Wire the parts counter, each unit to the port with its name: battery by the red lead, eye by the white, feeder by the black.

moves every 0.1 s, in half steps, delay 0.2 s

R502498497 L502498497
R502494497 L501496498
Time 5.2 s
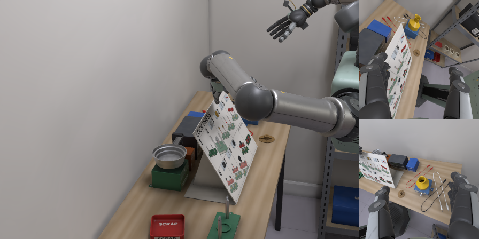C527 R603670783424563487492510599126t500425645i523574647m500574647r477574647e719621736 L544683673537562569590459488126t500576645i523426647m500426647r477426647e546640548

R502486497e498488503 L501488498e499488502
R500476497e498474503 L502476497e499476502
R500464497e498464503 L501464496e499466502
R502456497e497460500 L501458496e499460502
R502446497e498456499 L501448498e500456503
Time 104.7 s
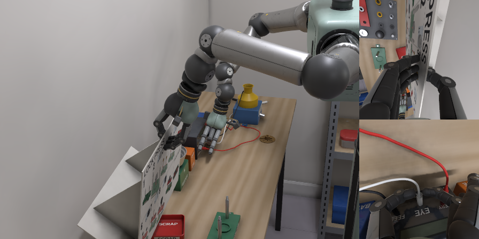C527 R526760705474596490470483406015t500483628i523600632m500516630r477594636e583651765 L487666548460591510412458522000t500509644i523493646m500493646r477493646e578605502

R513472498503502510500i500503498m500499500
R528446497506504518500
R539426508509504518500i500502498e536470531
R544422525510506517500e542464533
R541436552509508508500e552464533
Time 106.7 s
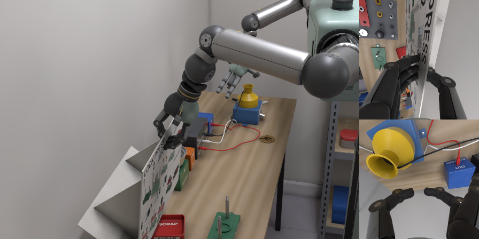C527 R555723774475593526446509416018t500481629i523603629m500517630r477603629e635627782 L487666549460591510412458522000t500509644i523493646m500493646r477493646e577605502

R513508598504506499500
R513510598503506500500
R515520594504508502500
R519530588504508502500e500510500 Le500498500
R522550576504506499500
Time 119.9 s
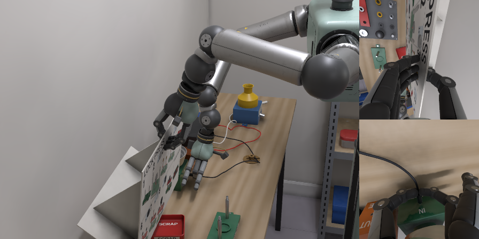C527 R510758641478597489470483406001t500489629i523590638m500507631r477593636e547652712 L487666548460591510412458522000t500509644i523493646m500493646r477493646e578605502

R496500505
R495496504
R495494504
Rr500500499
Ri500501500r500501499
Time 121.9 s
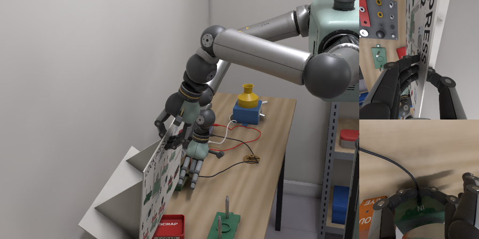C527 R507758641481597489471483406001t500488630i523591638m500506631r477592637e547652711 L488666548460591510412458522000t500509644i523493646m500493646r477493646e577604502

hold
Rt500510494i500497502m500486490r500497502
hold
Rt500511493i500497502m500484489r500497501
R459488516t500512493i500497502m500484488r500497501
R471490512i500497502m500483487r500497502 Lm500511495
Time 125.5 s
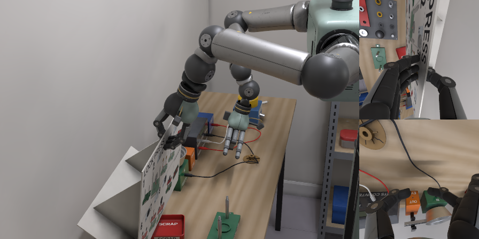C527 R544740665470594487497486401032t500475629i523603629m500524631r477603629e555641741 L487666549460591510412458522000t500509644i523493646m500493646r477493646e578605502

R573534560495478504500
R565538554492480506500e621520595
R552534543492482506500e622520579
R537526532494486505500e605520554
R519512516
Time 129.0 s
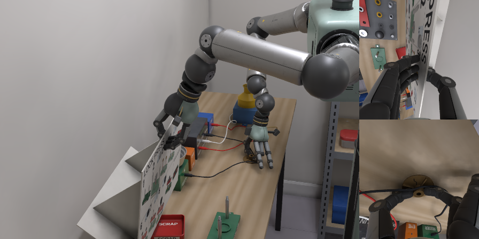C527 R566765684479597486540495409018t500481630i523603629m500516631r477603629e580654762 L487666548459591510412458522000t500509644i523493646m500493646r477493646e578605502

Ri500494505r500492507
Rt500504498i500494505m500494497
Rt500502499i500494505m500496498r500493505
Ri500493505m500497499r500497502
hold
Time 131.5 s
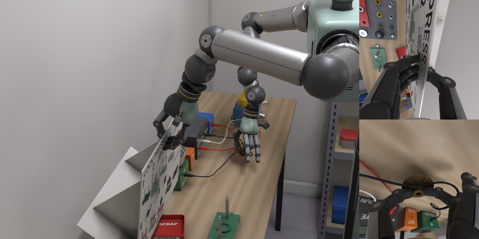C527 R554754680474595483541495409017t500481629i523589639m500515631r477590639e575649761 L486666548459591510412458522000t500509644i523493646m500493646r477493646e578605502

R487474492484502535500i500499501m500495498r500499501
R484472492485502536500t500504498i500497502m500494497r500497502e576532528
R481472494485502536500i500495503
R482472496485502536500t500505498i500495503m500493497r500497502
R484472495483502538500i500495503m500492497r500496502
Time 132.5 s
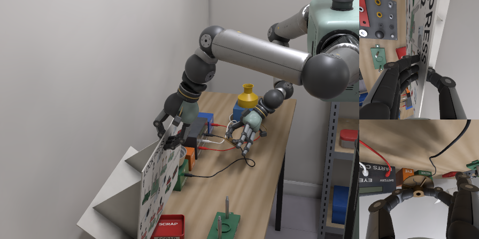C527 R544740676425555464540495408016t500481629i523581644m500514631r477584643e604664770 L487666549459591510412458522000t500509644i523493646m500493646r477493646e578605502

R496492498494500515500t500503499m500495498r500499500
Ri500503498m500496498r500502498
R503498500i500505497r500505497
Ri500507496r500507496
R504498502502498499500r500506497
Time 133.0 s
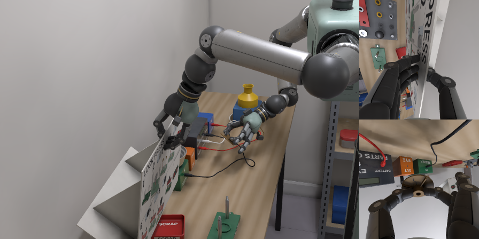C527 R542737676418542462540495409016t500481629i523582644m500515631r477581643e605669767 L487666548459591510412458522000t500509644i523493646m500493646r477493646e578604502

R514500512505492494500i500504497r500505497
R522500523510486490500
R531500532515480486500
R538500537515476484500
R539502538516474481500i500501500e546424538
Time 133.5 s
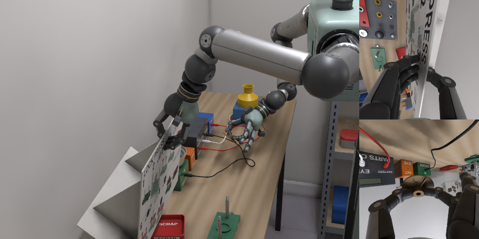C527 R545738679423548458547498412017t500481629i523588639m500515631r477589639e607664771 L487666548459591510412458522000t500509644i523493646m500493646r477493646e578604502

R539502538517474480500t500503498i500500501m500495497r500499501e548430531
R540502540517474480500t500504498i500497502m500494497r500497502
R539500538517474480500i500495503m500493497r500495503
R538502537517476480500t500505498r500494503
R538502537517476480500i500495503m500492496r500494503
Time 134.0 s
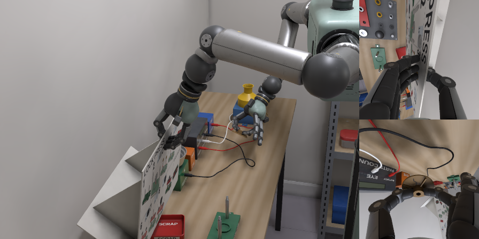C527 R556739689445567451567501425016t500481629i523588640m500515631r477588640e619645780 L487666549459591510412458522000t500509644i523493646m500493646r477493646e578605502

R538502537517474480500i500495503r500494503
R538502537517474480500r500495503
R536506538517474482500t500505497
R536510538516472485500
R534514535516470491500
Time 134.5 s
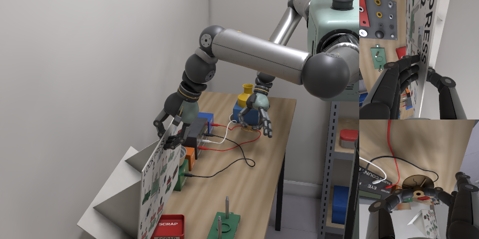C527 R566739699470583453582498443016t500481629i523581644m500514630r477580644e626635782 L487666549459591510412458522000t500509644i523493646m500493646r477493646e578604502

R532518533514468495500t500504498m500493497r500499500
R532522533512466496500m500494497r500500499
R532524533513466498500t500502499i500502498m500496499r500504498
R533524530512466499500i500504497r500507496
R531524532512468499500t500503499i500505497m500495498r500507497
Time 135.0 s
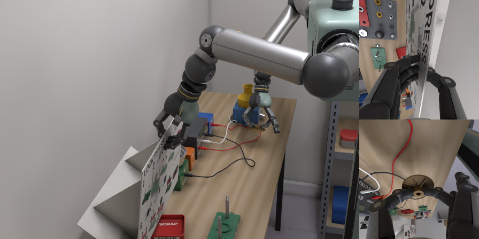C527 R576745709489590459595497470016t500481629i523581644m500515631r477578645e626634782 L487666549459591510412458522000t500509644i523493646m500493646r477493646e578604502

R531522532513468498500t500502499i500505497m500496498r500506497
R532522533513468498500i500504498r500505498
R534524532513466498500i500504498r500503498
R533524530513468498500t500503499i500502499m500495498
R530532530512470499500m500496498
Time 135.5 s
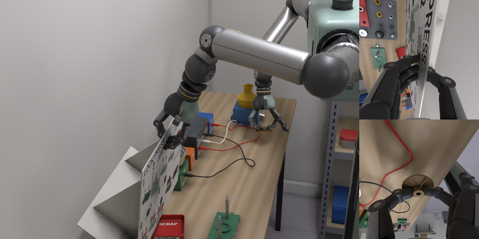C527 R584751718503595468600497501017t500481629i523587640m500515631r477588640e624635782 L487666549459591510412458522000t500509644i523493646m500493646r477493646e578604502

R526540525510472500500
R516542515507482500500i500501499m500495498e466514495
R506538505
R501530502r500501500
R503520500m500496498
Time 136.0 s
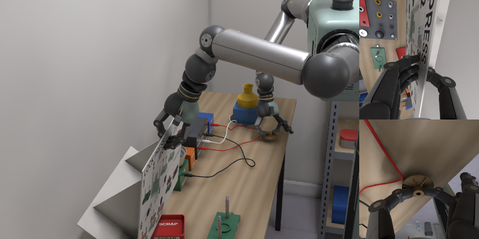C527 R591761725510597478597495524017t500481629i523589639m500515631r477589639e619638781 L487666549459591510412458522000t500509644i523493646m500493646r477493646e578605502

R502508499i500501500
Ri500499501m500495497
Ri500497502m500494497
Rt500504498i500495503m500493497r500498501
Rt500503499m500495498
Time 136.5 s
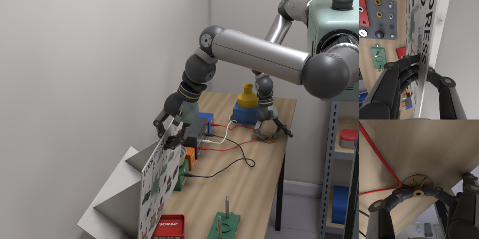C527 R591765725511597478597495524017t500481629i523591638m500515631r477590639e615640781 L487666549459591510412458522000t500509644i523493646m500493646r477493646e578605502

Rt500501499i500499501m500498499r500499500
Rt500499500i500501500m500501500r500502499
Rr500502499
Rt500499500m500501500
Rt500498500m500501500
Rt500496500i500498501m500503500
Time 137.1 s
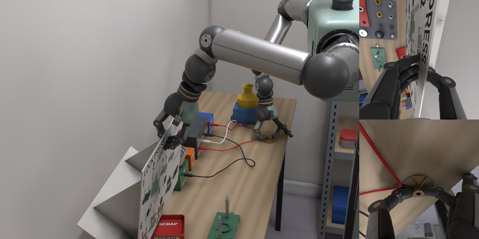C527 R591765725511597478597494524019t500480629i523592637m500516631r477590639e615640781 L487666549459591510412458522000t500509644i523493646m500493646r477493646e578605502

Rt500493500i500502498m500508500r500504497
Rt500495500i500505495m500507500r500508494
Rt500498500i500509493m500504499r500510493
Ri500509492r500508493
Ri500506496r500505495
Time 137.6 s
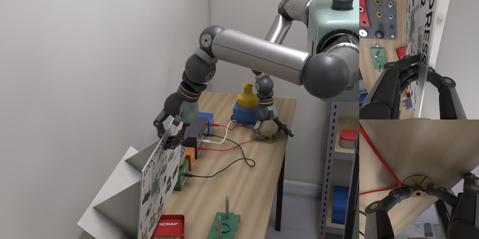C527 R591765725511597478597495524030t500475629i523594636m500522631r477593637e615640781 L487666549459591510412458522000t500509644i523493646m500493646r477493646e578605502

Rr500503497
Rr500503498
Rr500501499
Rr500501500
hold
R501492502
R501484502
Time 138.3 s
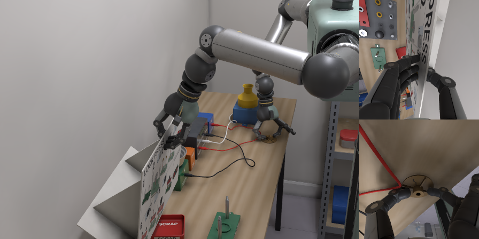C527 R591765725510597478597495524031t500474629i523603629m500523630r477602629e616640781 L487666549459591510412458522000t500509644i523493646m500493646r477493646e578605502

R502472499
R503460498
R503450500
R503448500
R503468500
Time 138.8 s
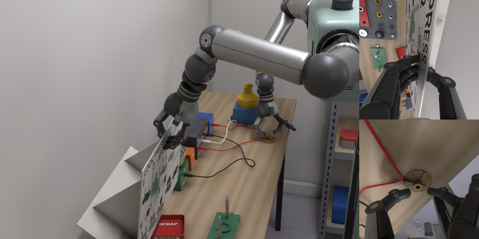C527 R591759725510597478597495523031t500475629i523603629m500523630r477603629e619637781 L487666549459591510412458522000t500509644i523493646m500493646r477493646e578605502

R503490500
hold
hold
hold
hold
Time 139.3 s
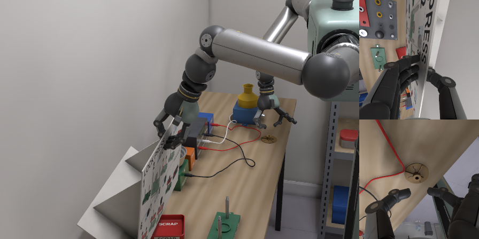C527 R591752725510597478597495523031t500475629i523603629m500523630r477603629e623635782 L487666549459591510412458522000t500509644i523493646m500493646r477493646e578605502

R502500499
hold
R502498499
hold
hold
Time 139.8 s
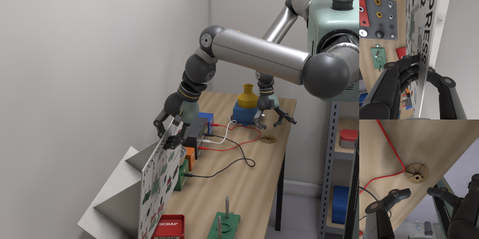C527 R590753725510597478597495524031t500475629i523603629m500523630r477603629e623635782 L487666549459591510412458522000t500509644i523493646m500493646r477493646e578605502

R497488510504516499500t500502500m500499500
R493476520508532497500t500505500m500495500
R490468527510542497500t500505500
R490464533512548496500t500504500m500495500
R488462534512552496500t500503500
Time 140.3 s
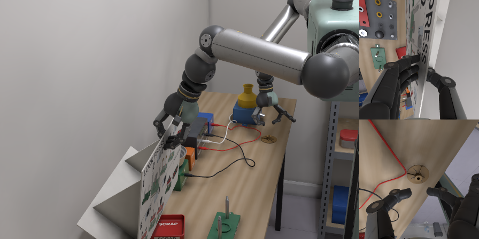C527 R589749727508598480599493508026t500477629i523603629m500521630r477603629e625633782 L487666549459591510412458522000t500509644i523493646m500493646r477493646e578605502

R487462532513552498500t500498500m500499500
R488462531512550496500t500500499i500498502m500497499r500498502
R488462531512550496500i500500501m500499501r500499500
R487462532510552497500m500499500
R487462532509552498500t500503499i500499501m500497499r500499501
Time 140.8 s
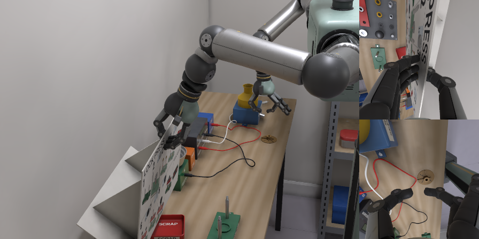C527 R585739737504599489591492459020t500479629i523602630m500517630r477602629e633630783 L487666549459591510412458522000t500509644i523493646m500493646r477493646e578605502

R488460534508552501500t500500501i500500499m500500499r500503498
R490462533507552502500t500502501m500501501
R488462534505552504500i500502498m500502501
R488462534505552504500i500502498
R487462532505552504500
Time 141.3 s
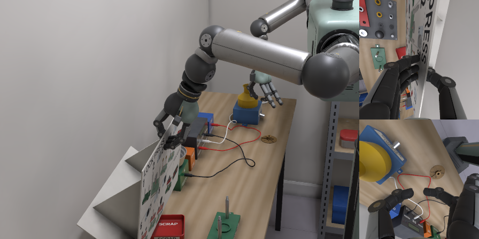C527 R581728746499600496560497420018t500480629i523599632m500516630r477601631e639627782 L487666549459591510412458522000t500509644i523493646m500493646r477493646e578605502

R487462532504552505500e516504498 Le500498500
R488462534504552505500
R488462534504552505500i500503498
R490462533505552504500
R488464534505552504500i500504496
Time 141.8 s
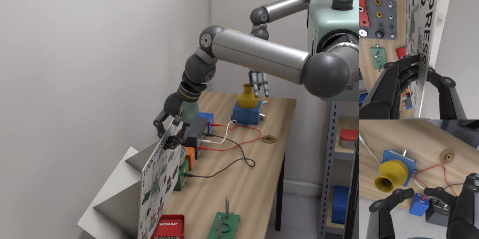C527 R576718756495600502514503401018t500482629i523599633m500517631r477601631e645627781 L487666549459591510412458522000t500509644i523493646m500493646r477493646e578604502

R491472534504552505500
R496480538502552506500i500502498e507490500
R504490542503550508500e513484498 Le500498500
R509500546503552508500e516482495
R515508546502552509500e516482495 Le501500502
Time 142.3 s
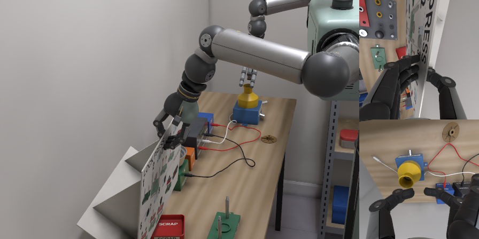C527 R573710766492599509464505407018t500482629i523602629m500517631r477601631e646625781 L487666549459591510412458522000t500509644i523493646m500493646r477493646e578604502

R513512548502552509500e516484495
R516516548500550507500 Le496508501
R514514549500552507500
R514514549499552508500
R514514549498552507500
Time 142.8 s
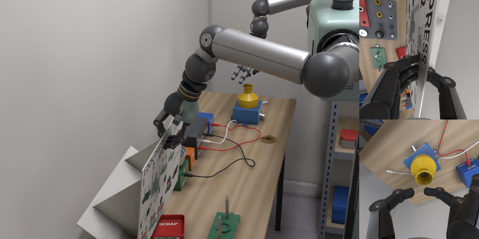C527 R577713779491599514424503435018t500482629i523603629m500517631r477601631e652621779 L487666549459591510412458522000t500509644i523493646m500493646r477493646e577604502

R518518547498552507500 L504496499
R517522542498552507500
R520526540498552507500
R520528537499552508500
R521532534502550509500
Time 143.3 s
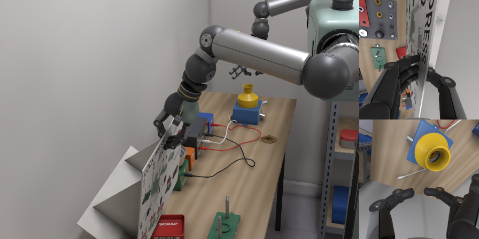C527 R581719792493598517402496481018t500482629i523603629m500517631r477601631e654621779 L487666549459591510412458522000t500509644i523493646m500493646r477493646e577605502

R521536532502552509500
R520536530500550510500
R521534532500550510500
R521534532500552507500
R521536532500552507500
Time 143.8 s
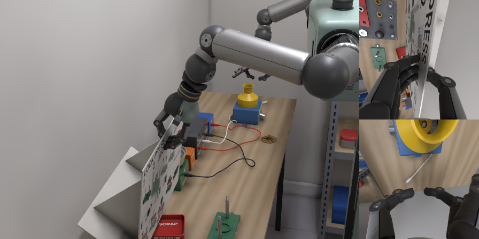C527 R586729802494598520405488529018t500482629i523603629m500517631r477601631e654621779 L487666549459591510412458522000t500509644i523493646m500493646r477493646e577605502

R520536530502550509500
R521536532502552509500e492514503
R521534532500552510500
R520534530500550510500
R518528524500540507500
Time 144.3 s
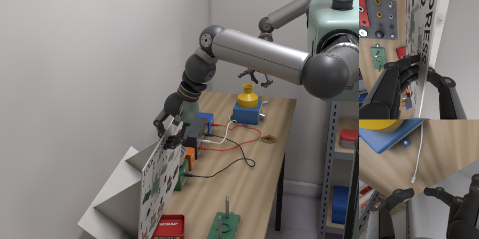C527 R592739811498597523432481571018t500482629i523603629m500517631r477601631e651623780 L487666549459591510412458522000t500509644i523493646m500493646r477493646e577605502

R513520518501530504500
R507510510501518502500
hold
hold
hold
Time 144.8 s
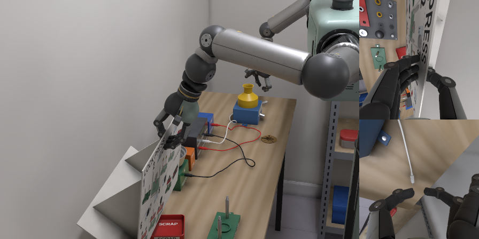C527 R595745816500597524457478588018t500482629i523603629m500517631r477601631e648625780 L487666549459591510412458522000t500509644i523493646m500493646r477493646e577605502

hold
R502522499490500497500
R502546499482502493500
R502564499477504490500
R502572496474506489500
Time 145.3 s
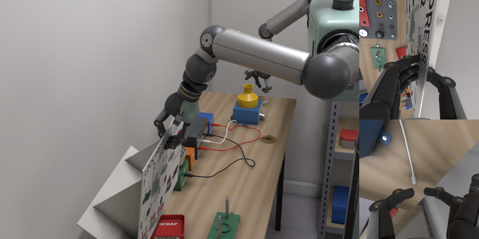C527 R595748816502598520457483589018t500482629i523603629m500517631r477601631e646626781 L487666549459591510412458522000t500509644i523493646m500493646r477493646e577605502

R500564497482504493500
R502550499492502496500
R504534499
R503520498
hold
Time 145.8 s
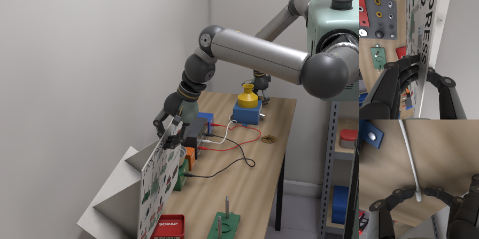C527 R595766816510599504460501591018t500482629i523603629m500517631r477601631e627635782 L487666549459591510412458522000t500509644i523493646m500493646r477493646e577605502

R502504499
Rt500499501
hold
Rt500500501m500499501
R500502497t500504501m500496501
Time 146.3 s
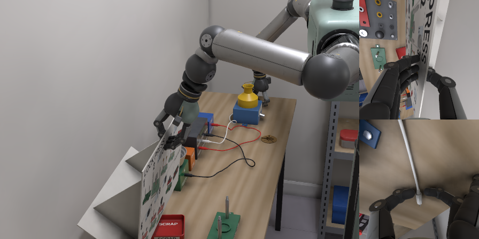C527 R595767815509599504460500591017t500482628i523603628m500517630r477601631e625636782 L487666548459591510412458522000t500509644i523493646m500493646r477493646e578605502

R500500497
Rm500496501
Rt500503500m500496500
Rt500503500m500495500
hold
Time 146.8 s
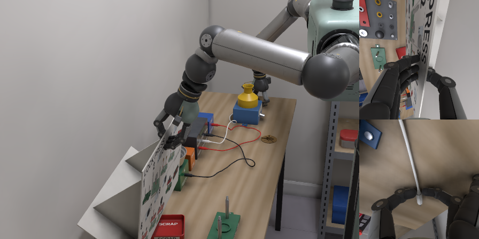C527 R595767815509599504460500591009t500486629i523603628m500512630r477601631e626636782 L487666549459591510412458522000t500509644i523493646m500493646r477493646e577605502

Rt500503501m500501501
R502500499t500499500i500499501m500499500
Rt500501499i500496504m500496498r500499500
Ri500494505r500496503
Rt500502499i500494505m500495498r500494505
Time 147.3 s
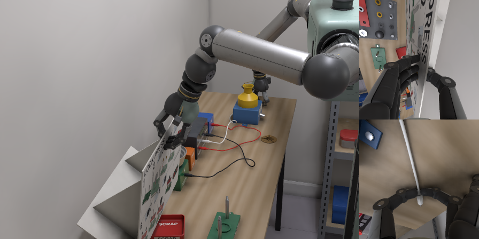C527 R595767815509599504460500591004t500488628i523603629m500510630r477601631e626636782 L487666549459591510412458522000t500509644i523493646m500493646r477493646e578605502

Ri500494505r500495504
R502496496498500501500i500494505r500496503
R502490496t500503499i500494505m500496498r500495503
R503484498i500494505r500496503
R503482500t500502499i500494505r500496503
